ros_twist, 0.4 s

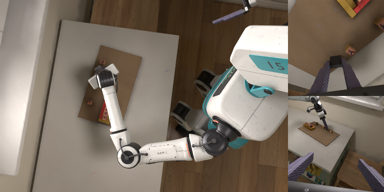R 357 -213 283, 52 63 -57, 78 -63 1, 128. L 597 263 64, 35 -11 -93, 30 96 0, 33. Camera 305 345 1302, 5 -9 -99, -80 -61 2

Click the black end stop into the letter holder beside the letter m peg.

right_twist: {linear: {x: 0.000, y: 0.000, z: 0.000}, angular: {x: 0.00, y: 0.00, z: 0.00}}
right_gripper: {position: 0.128}
left_twist: {linear: {x: -0.083, y: 0.061, z: 0.096}, angular: {x: 0.02, y: 0.00, z: -0.65}}
left_gripper: {position: 0.000}
